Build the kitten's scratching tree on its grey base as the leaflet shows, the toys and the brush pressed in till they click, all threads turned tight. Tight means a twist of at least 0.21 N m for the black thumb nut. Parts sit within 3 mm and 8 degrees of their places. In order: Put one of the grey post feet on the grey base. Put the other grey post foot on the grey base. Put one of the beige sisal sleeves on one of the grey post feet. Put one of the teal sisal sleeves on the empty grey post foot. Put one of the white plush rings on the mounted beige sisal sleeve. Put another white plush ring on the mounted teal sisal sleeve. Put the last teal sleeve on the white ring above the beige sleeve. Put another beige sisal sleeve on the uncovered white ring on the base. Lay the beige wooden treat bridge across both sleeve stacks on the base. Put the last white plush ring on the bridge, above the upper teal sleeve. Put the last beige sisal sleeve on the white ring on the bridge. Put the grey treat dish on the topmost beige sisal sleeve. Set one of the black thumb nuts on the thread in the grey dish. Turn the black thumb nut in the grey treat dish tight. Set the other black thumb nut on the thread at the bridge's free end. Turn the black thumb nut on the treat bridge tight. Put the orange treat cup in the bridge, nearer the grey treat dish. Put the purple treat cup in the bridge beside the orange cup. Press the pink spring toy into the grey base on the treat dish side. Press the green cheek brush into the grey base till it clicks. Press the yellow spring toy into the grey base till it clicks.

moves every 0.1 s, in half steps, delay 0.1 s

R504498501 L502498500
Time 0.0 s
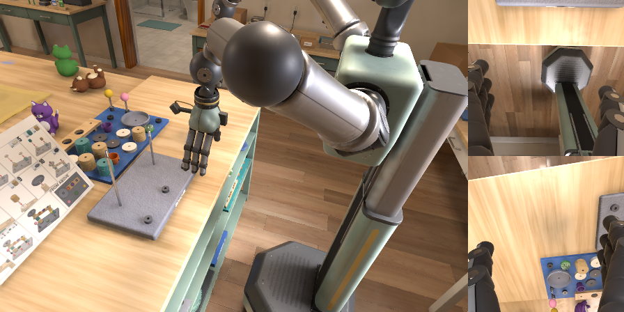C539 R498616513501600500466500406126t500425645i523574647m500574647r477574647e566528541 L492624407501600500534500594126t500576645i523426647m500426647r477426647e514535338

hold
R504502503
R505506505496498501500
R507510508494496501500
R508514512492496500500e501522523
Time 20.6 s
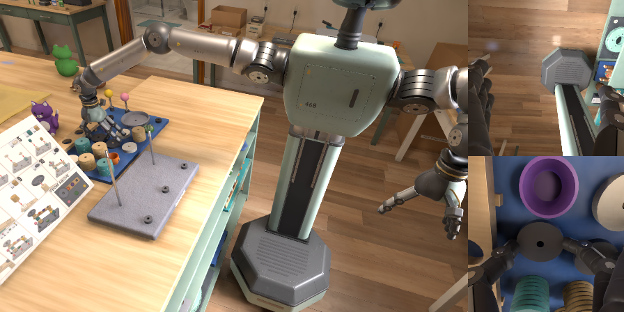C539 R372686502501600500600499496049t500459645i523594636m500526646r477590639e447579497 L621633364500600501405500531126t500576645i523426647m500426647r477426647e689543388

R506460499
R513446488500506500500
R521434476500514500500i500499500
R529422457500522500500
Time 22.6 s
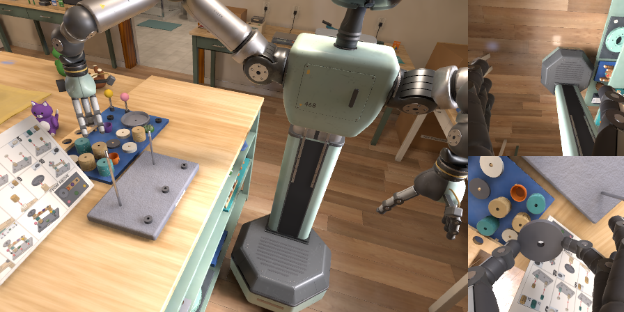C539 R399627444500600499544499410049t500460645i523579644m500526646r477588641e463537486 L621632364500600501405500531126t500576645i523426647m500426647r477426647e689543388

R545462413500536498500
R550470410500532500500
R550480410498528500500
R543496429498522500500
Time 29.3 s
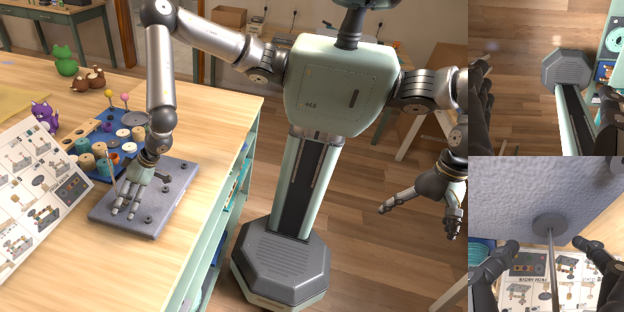C539 R430672413451587494512500401064t500458645i523602629m500540646r477602629e455554463 L621633364500600501405500531126t500576645i523426647m500426647r477426647e689543388

R514456579503480486500e512456607
R496462579505480487500e527450598
R479468581505478485500e532458599
R465472589506476483500e536466600
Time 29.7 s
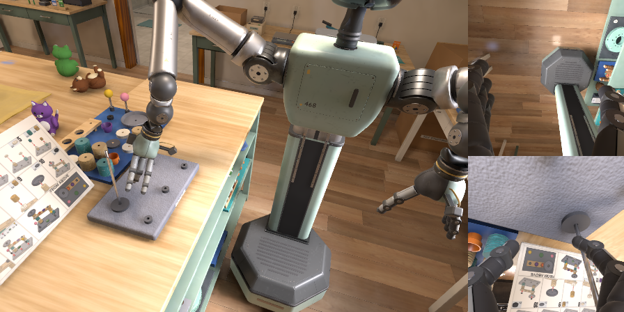C539 R432664430461591489527500404064t500458645i523602629m500540646r477602629e458545487 L621633364500600501405500531126t500576645i523426647m500426647r477426647e689543388

R452478594506472481500e536470581
R441486596508470481500
R438492591510470482500
R436500591510472482500
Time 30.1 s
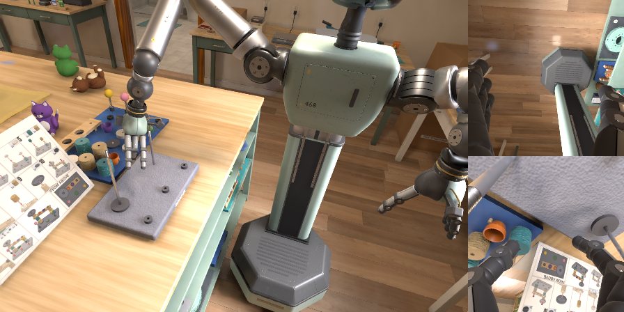C539 R421660449477596487546499411064t500458645i523602629m500540646r477602629e465538505 L621632364500600501405500531126t500576645i523426647m500426647r477426647e689543388

R434504588512472484500
R435508586512472484500
R437512585511474486500
R437520587511476488500
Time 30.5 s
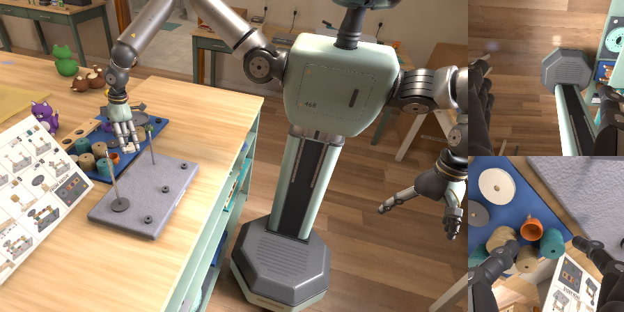C539 R407661468492599491563498423064t500458645i523602629m500540646r477602629e465539507 L621633364500600501405500531126t500576645i523426647m500426647r477426647e689543388

R437524585510480490500e468536469
R440528583510484492500
R445532576507488495500
R459536561
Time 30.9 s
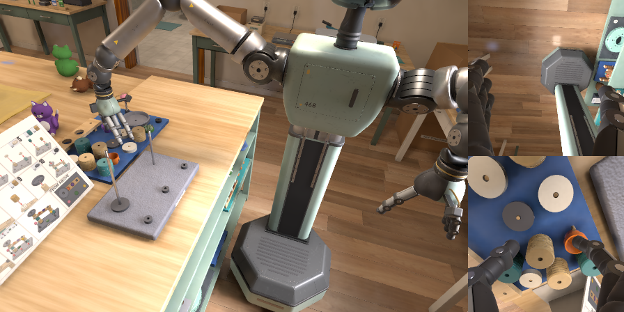C539 R394667486501600498574498433064t500458645i523602629m500540646r477602629e458547501 L621633364500600501405500531126t500576645i523426647m500426647r477426647e689543388

R475532542502498500500
R490516520
R499502506
hold
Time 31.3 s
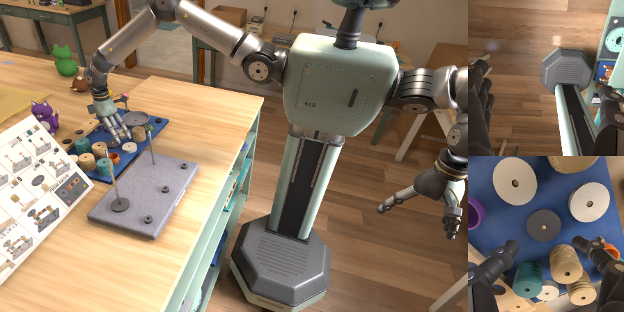C539 R388673494502600499575498434064t500458645i523602629m500540646r477602629e454555501 L621632364500600501405500531126t500576645i523426647m500426647r477426647e689543388

hold
hold
R502520502
R502542502
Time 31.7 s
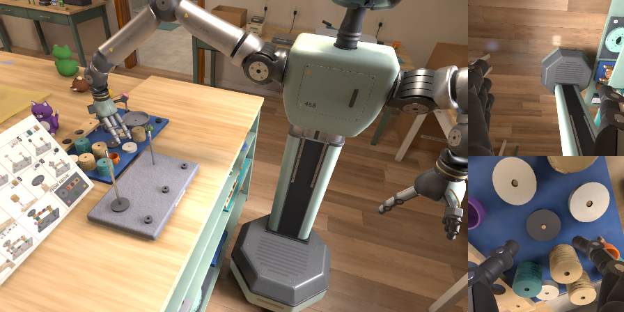C539 R389673494501600499575498434064t500458645i523602629m500540646r477602629e454555501 L621633364500600501405500531126t500576645i523426647m500426647r477426647e689543388

R502554502
R502550502
R504542501
R502528500
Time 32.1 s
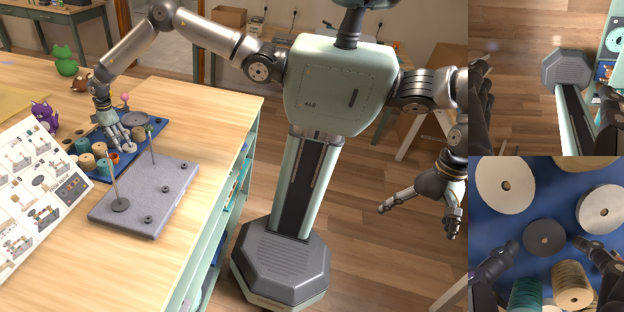C539 R388684494502600499575498434064t500458645i523602629m500540646r477602629e451563502 L621633364500600501405500531126t500576645i523426647m500426647r477426647e689543388

R502512500
hold
Rt500500501
hold
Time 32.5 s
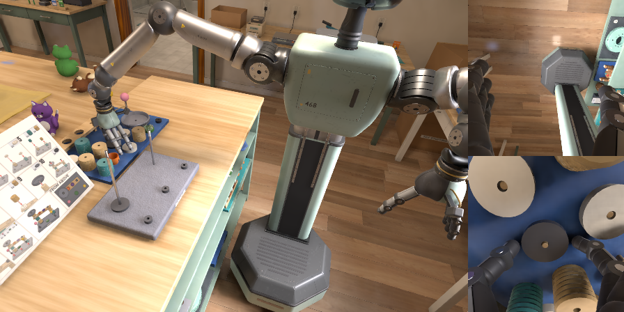C539 R388686494501600500575499434064t500458644i523602629m500539646r477602629e450565501 L621633364500600501405500531126t500576645i523426647m500426647r477426647e689543388

Rt500502501m500498501
Rt500505500m500495500
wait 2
Rt500505500m500495500
Rm500495500
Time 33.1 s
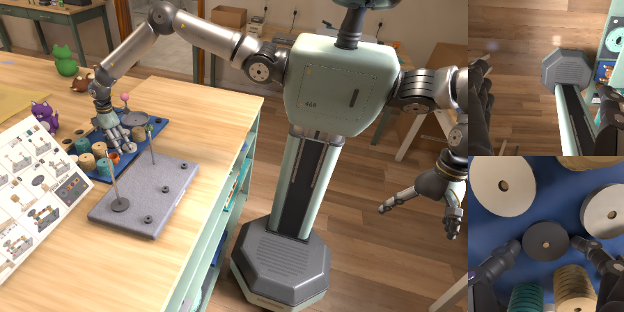C539 R388686494500600500575500434059t500460645i523602629m500537646r477602629e450565501 L621633364500600501405500531126t500576645i523426647m500426647r477426647e689543388

hold
Rt500505500m500495500
Rm500495500
hold
Rt500505500m500495500
Rt500501500
Rm500499500
Rt500504500i500499501m500494499r500499501
Rt500508499i500497503m500489498r500496504
Rt500510499i500495505m500487497r500494505
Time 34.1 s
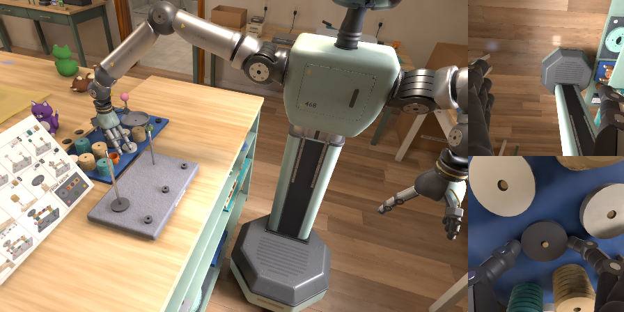C539 R388686494500600500575500434054t500460645i523602629m500532646r477602629e450565501 L621633364500600501405500531126t500576645i523426647m500426647r477426647e689543388

Ri500494505r500494505
Rt500510499i500494505m500487497r500494505
Ri500494505r500494505
Ri500493505r500493505
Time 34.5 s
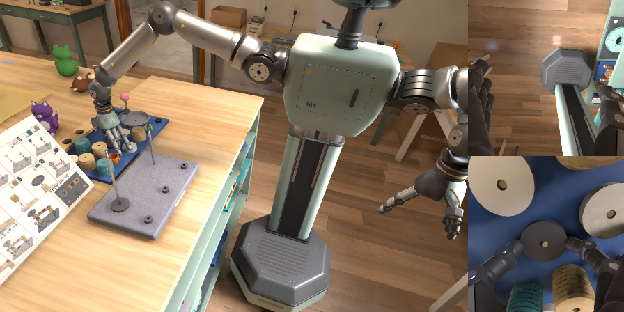C539 R388686494500600500575500434049t500463644i523596634m500530646r477596635e450565501 L621633364500600501405500531126t500576645i523426647m500426647r477426647e689543388

hold
R505504503
R504494503i500493505r500495503
R504482503
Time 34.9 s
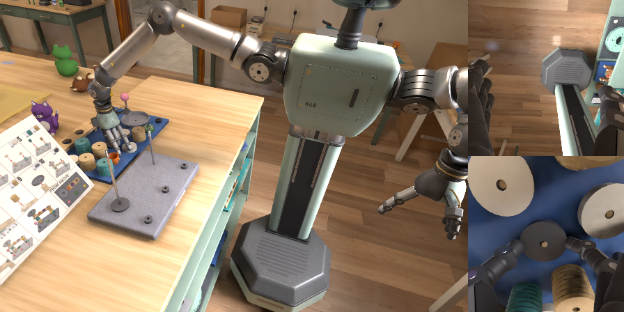C539 R388686494501600499575499434049t500463644i523594636m500530646r477589640e451565501 L621633364500600501405500531126t500576645i523426647m500426647r477426647e689543388

R504470503i500493504r500495503
R506462501
R514452501500496500500i500496502r500497501
R525444499500490500500i500494503r500498501
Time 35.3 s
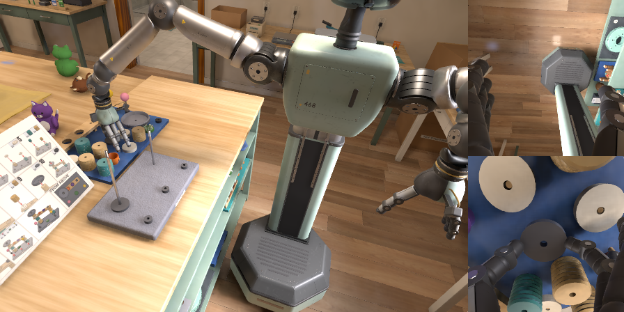C539 R389680494501600499575498434049t500463644i523586641m500530646r477584643e452561502 L621632364500600501405500531126t500576645i523426647m500426647r477426647e689543388

R540430494500482500500i500493503r500498501
R555420489500474500500r500497501
R564418485498470500500i500496502e551412490
R567418481498466500500e554416485
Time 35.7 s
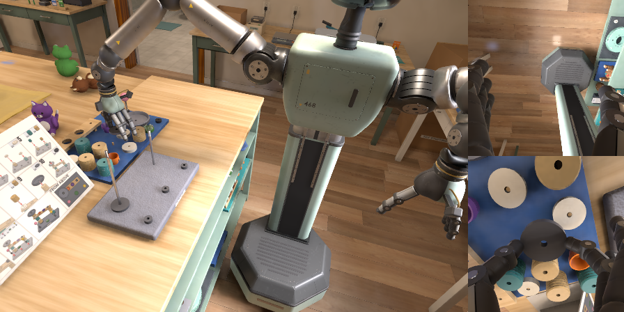C539 R398665492501600499584499446049t500463644i523579644m500530646r477581644e459546502 L621633364500600501405500531126t500576645i523426647m500426647r477426647e689543388

R566424479500464500500r500498501e554426485
R563430474500464500500
R560436468500464498500e552446495
R559440461500464498500e548460514
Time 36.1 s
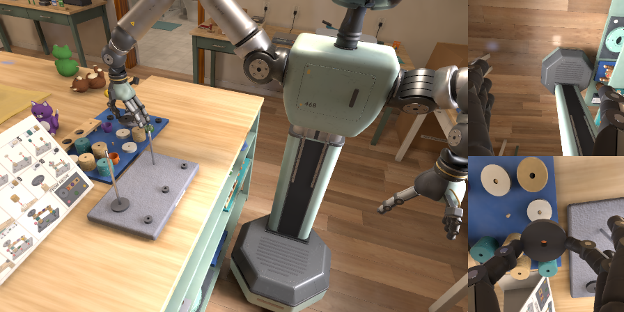C539 R411650486501600499595499470049t500463644i523578645m500530646r477579645e471529499 L621633364500600501405500531126t500576645i523426647m500426647r477426647e689543388

R559446453500464498500e542474531
R559450445500464500500e533486538
R559460433500464500500e517498534
R557470424500466498500e500508529
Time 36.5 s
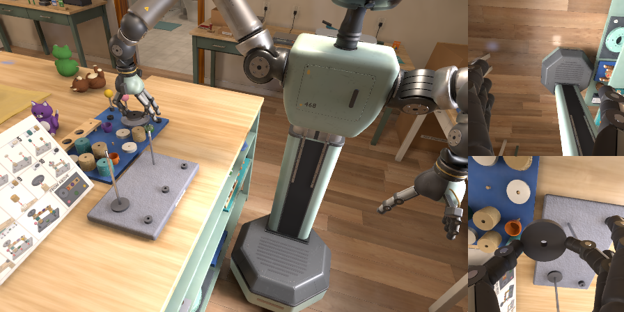C539 R424639475501600500600499497049t500463644i523578645m500530646r477578645e481523505 L621632364500600501405500531126t500576645i523426647m500426647r477426647e689543388

R554484417500468498500e479524522
R550496417500472500500e464536515
R538510434498480500500e458540507
R526518456498488500500e459538500
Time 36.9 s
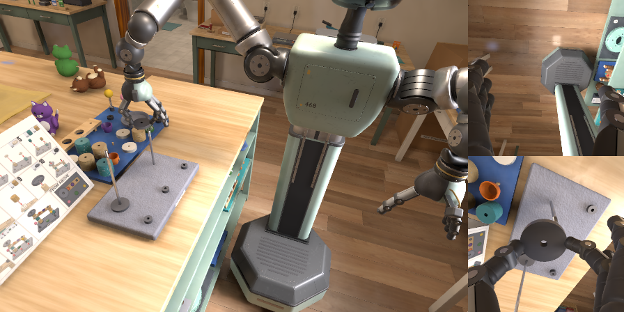C539 R435637457501600500598499520049t500463644i523578645m500530646r477578645e478527511 L621633364500600501405500531126t500576645i523426647m500426647r477426647e689543388

R513514478500494500500e474524497
hold
hold
hold
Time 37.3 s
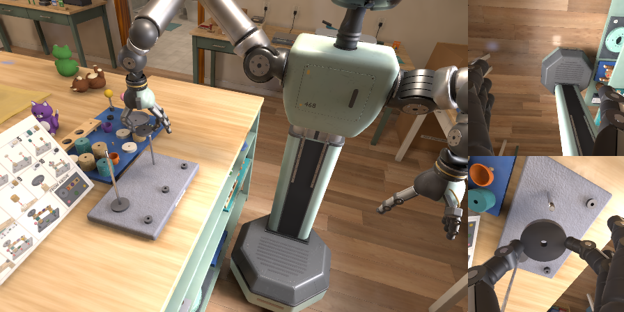C539 R437639453501600501597499524049t500463644i523578645m500530646r477578645e473532511 L621633364500600501405500531126t500576645i523426647m500426647r477426647e689543388

R506502522498500502500e501512525
R507508542497500504500e504520548
R509514547499500504500e505518542
R508518540
